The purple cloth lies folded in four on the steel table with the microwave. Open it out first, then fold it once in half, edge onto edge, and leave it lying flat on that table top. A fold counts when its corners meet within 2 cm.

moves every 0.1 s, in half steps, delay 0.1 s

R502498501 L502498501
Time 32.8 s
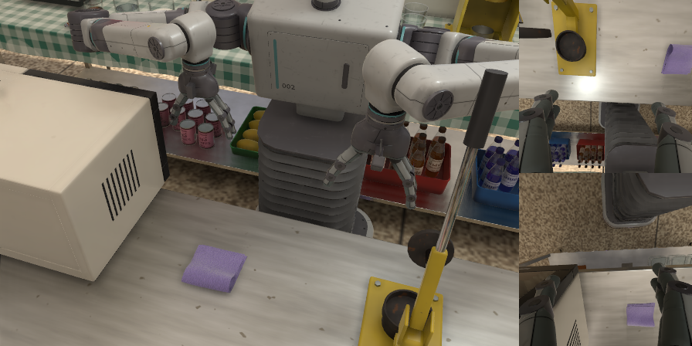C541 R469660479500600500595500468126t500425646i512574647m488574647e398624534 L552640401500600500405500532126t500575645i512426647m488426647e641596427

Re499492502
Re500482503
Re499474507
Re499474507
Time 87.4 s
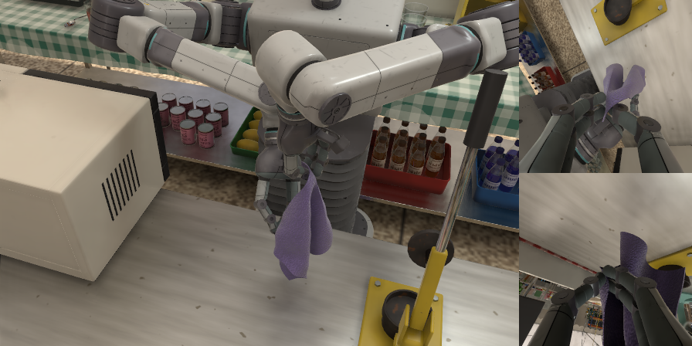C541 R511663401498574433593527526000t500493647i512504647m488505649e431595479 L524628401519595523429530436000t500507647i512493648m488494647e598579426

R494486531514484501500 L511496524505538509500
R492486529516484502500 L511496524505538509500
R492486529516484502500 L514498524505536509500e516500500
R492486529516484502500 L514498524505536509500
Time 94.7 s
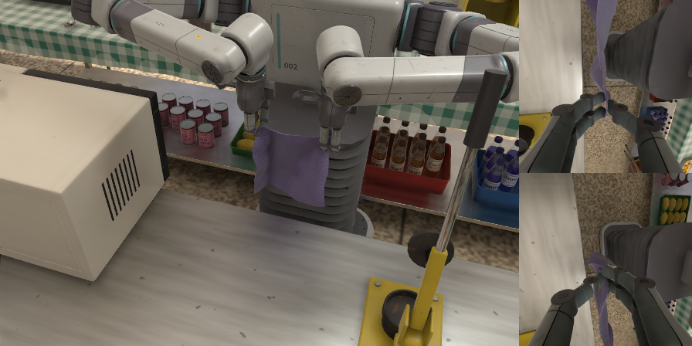C541 R502647458508597523532476592000t500493647i512502646m488505649e419588496 L542647444508597523531475592000t500507646i512492648m488494647e631592425

R500496503e504486501 L500496503e498486506
hold
hold
hold
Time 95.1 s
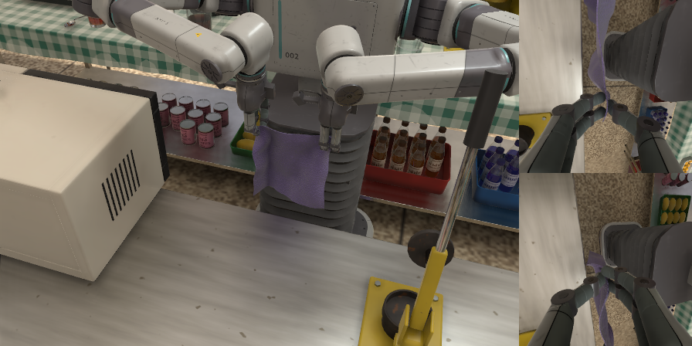C541 R502646458508597522532476592000t500493647i512502646m488505649e420584497 L542646444508597523531476592000t500507646i512492648m488494647e631589426

R500496503
hold
hold
hold
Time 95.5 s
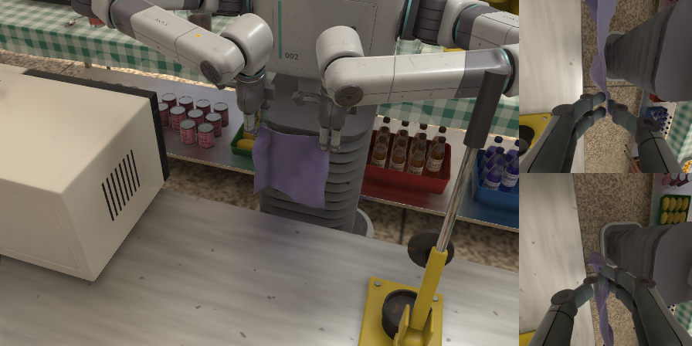C541 R502647458508597522532476592000t500493647i512502646m488505649e419585497 L542647444508597523531476592000t500507646i512492648m488494647e631589426

hold
hold
hold
hold
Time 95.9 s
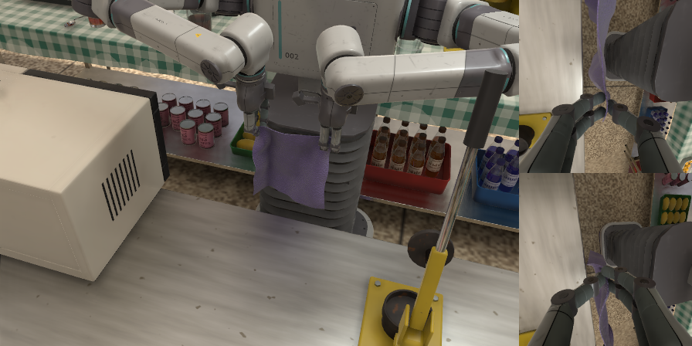C541 R502647458508597522532476592000t500493647i512502646m488505649e419585497 L542647444508597523531476592000t500507646i512492648m488494647e631589426

hold
hold
hold
hold
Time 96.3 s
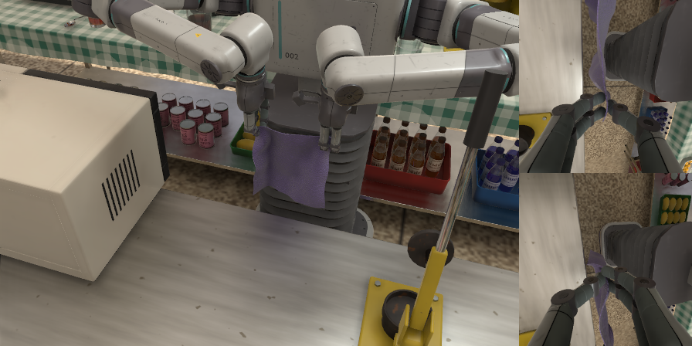C541 R502647458508597522532476592000t500493647i512502646m488505649e420585497 L542647444508597523531476592000t500507646i512492648m488494647e631589426

hold
R495518503 L498520503
R489542501 L494542501
R482560496 L491562493
R480564484 L485564480497502500500
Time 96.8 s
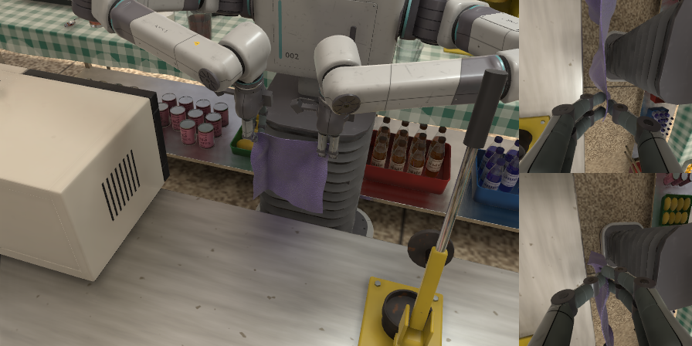C541 R501653458508597523532476592000t500493647i512502646m488505649e419587497 L541652444508597523531476592000t500507646i512492648m488494647e630591425

R474558462499498502500 L481558460496502502500
R473548441496498502500 L476546440495500503500e475516493
R475538429493500502500 L476538427495500503500e477510494
R474536423493500502500 L474538423493500502500
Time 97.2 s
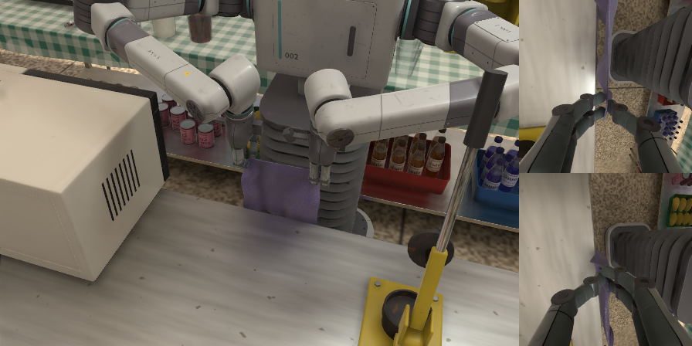C541 R495665448507597521531478592000t500493647i512502646m488505649e419592495 L536665434507598521532478592000t500507646i512492648m488494647e626596424

R473536425493500502500 L475538425
R473540425493500502500 L474540426494500501500
R474542426 L474540426493500502500
R476540427496500502500e530516468 L475540429495500503500
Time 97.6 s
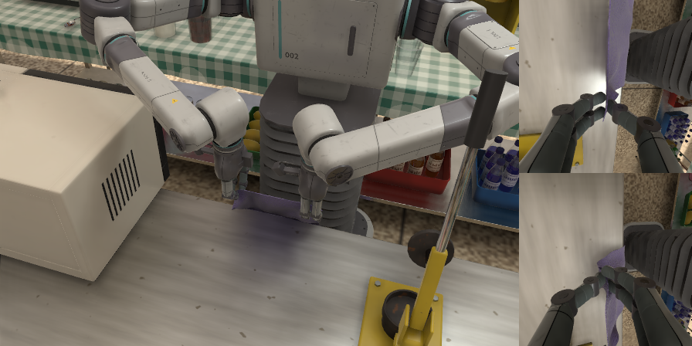C541 R490673432506598518531481593000t500493647i512502646m488505649e423596490 L531673418507598518532481593000t500507646i512492648m488494647e620600422

R476542430496500502500e532522466 L476540427495500503500
R478538431e533524468 L478540431
R478540437 L478538437500500500500
R479534440501500498500 L479534443504500498500
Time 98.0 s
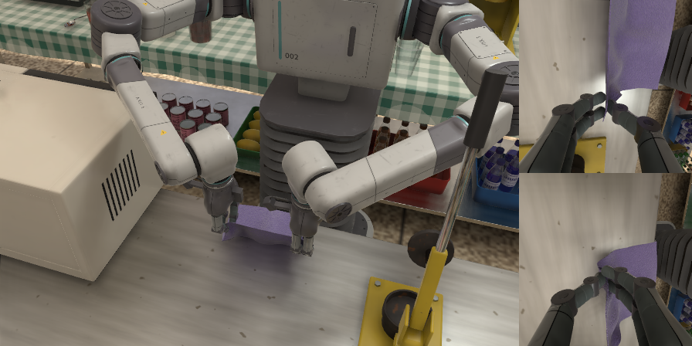C541 R485683417505598517531483593000t500493647i512502646m488505649e429601484 L526683402505599516532483593000t500507646i512493648m488494647e612605421

R481536447507500498500 L481534447507500498500
R481534447508500496500 L482536445507500498500
R482532448508500496500 L482534448507500498500
R483530451507500498500 L483530454507500498500
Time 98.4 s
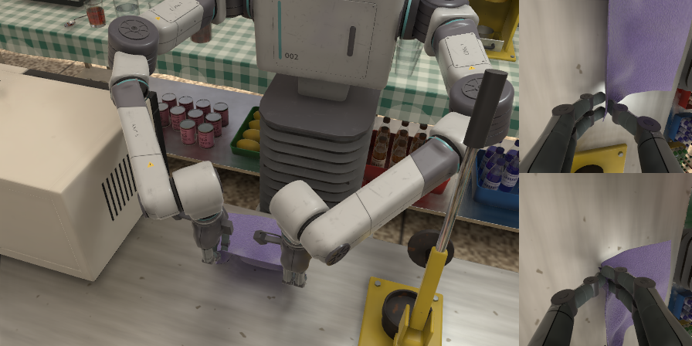C541 R480690405507597522531477592000t500493647i512502646m488505649e438608477 L522690390507597521532478592000t500507646i512492648m488494647e601611422

R487524462506500499500 L485524460507500498500
R489518469504500498500 L489518469504500498500
R490516474504500498500 L491514473504500498500
R491514475503500500500 L491514475
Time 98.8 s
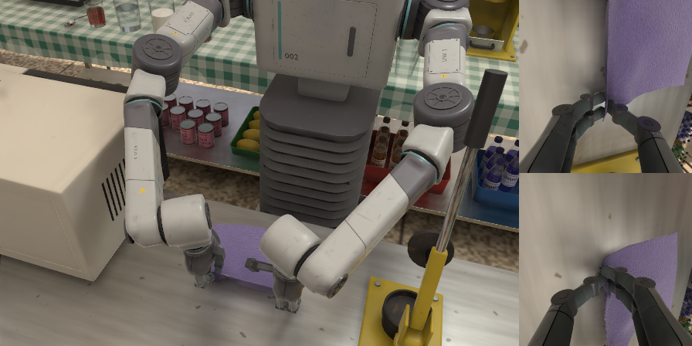C541 R477696396509596526530472591000t500493647i512502646m488505649e450615471 L519696382509596526531472591000t500507646i512492648m488494647e587617425

R496508486 L496508486
L501500498500500500500
hold
hold
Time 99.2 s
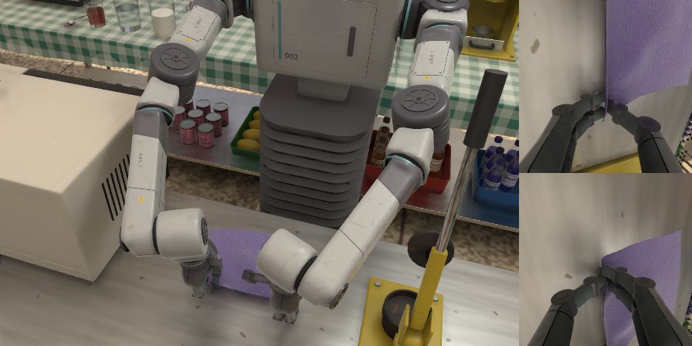C541 R477698393509596528530471591000t500493647i512502646m488505649e459619468 L518698379509596528531471590000t500507646i512492648m488494647e578620428

hold
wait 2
L503496505
hold
hold
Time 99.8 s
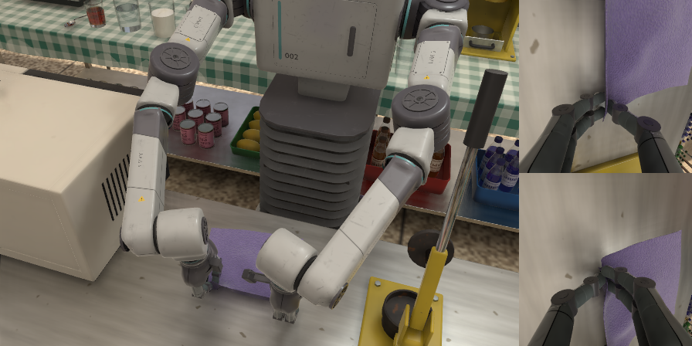C541 R477698393509596527530471591000t500493647i512502646m488505649e459618468 L518698379509596528531471590000t500507646i512492648m488494647e578620428

hold
R499480512497498500500 L502478517497496500500
R496462518496494502500 L502460530494492501500
R494448523493490502500 L504446537493490502500
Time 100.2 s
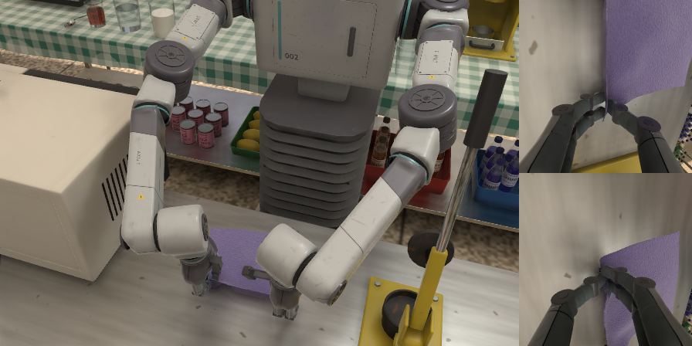C541 R476696394508596527530472591000t500493647i512502646m488505649e457617469 L518695381509596527529472591000t500507646i512492648m488494647e581619427

R498446529492490501500 L504446544492490504500
R499452540492492501500 L505450552490490503500e554462487
R502460550490492503500 L507458562490492503500e554464489
R505466558489494501500 L508464570490494503500e552468492
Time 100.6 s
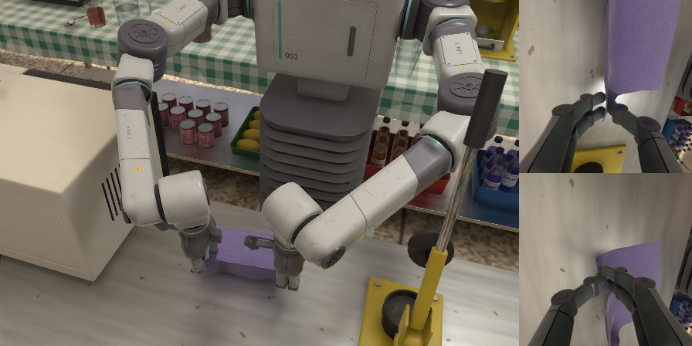C541 R476686400505598521524478595000t500493647i512502646m488505649e443608474 L518686390505598520523479595000t500507646i512492648m488494647e595610422

R507472562488494503500 L510472571489494504500
R509486560488496503500 L511486567486496504500
R508502557485496503500 L512502563485496503500
R509520556482498504500 L513520558482498504500
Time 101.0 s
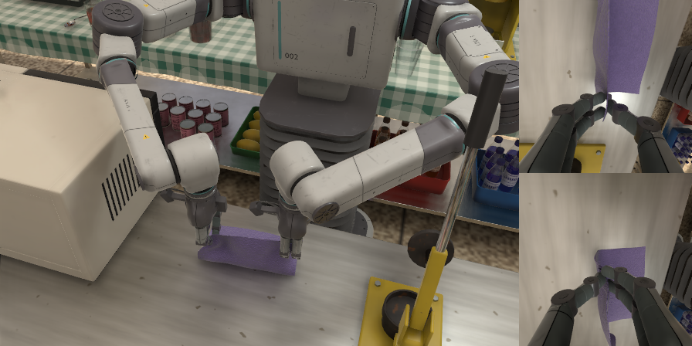C541 R477682412502599512521488597000t500493647i512502646m488505649e430602483 L520682404502599511520489597000t500507646i512492648m488495647e607604421

R509526550479498504500 L509528553479498504500
R508530547479498504500e474494530 L509532550481498505500
R508530545482498504500 L508532547482498504500
R507526536488500503500 L509528537486500502500
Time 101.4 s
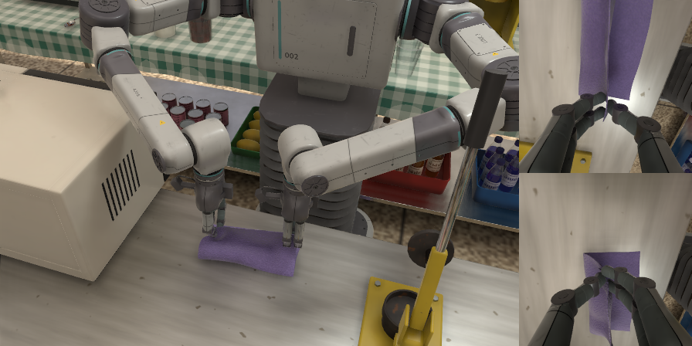C541 R478688422499600497519503598000t500493647i512502647m488505649e422600491 L522688414499600497519503598000t500507646i512493648m488495647e612602421

R506526528492500501500 L506526528489500501500
R505522522492500501500 L505522519493500502500
R505522519493500502500 L504522518494500501500
R504520518494500501500 L505522519494500501500
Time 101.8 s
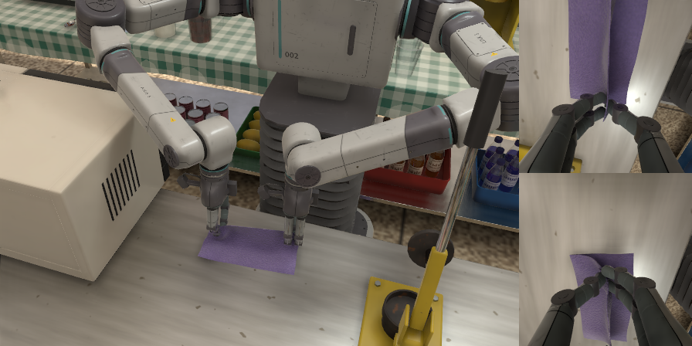C541 R479694427498599490519511598000t500493647i512503647m488505649e419600495 L522694419498599490519510598000t500507647i512493648m488495647e612603421

R504518518494500501500 L505520519493500502500
R503510512
hold
L502498501
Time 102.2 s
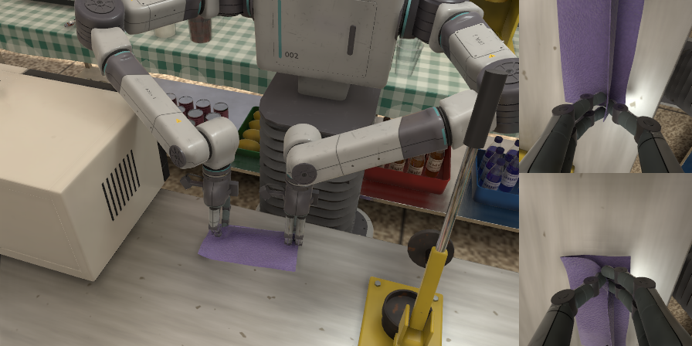C541 R480697430498599486519514597000t500493647i512502647m488505649e418601496 L523697422497599486518514597000t500507647i512493648m488495647e611604421

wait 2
L502498501
L503500500
L501500498
hold
